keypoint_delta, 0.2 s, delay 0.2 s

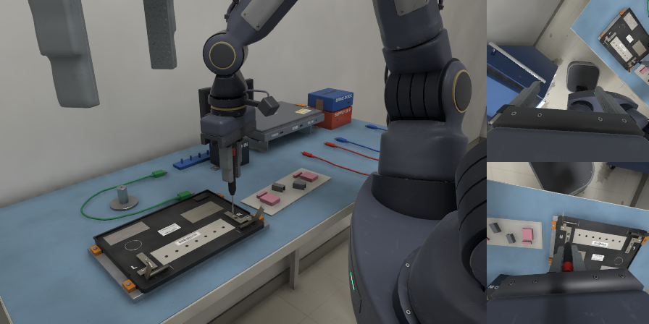R -30 310 653, 0 100 0, -54 0 -84, 15. L -81 44 269, 0 100 0, 21 0 98, 110. Base. Camera 435, -1 40 92, 100 2 0

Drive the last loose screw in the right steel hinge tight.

R500503500501499472499499528 L500500500501500499501500499 B500500500
